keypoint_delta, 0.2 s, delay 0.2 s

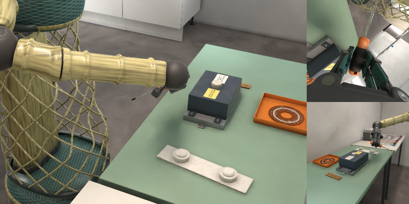R 91 720 1246, 6 57 82, -41 -74 54, 32. Camera 1701, 2 54 84, 100 -3 0

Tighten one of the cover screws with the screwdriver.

R515520512497399562460427513
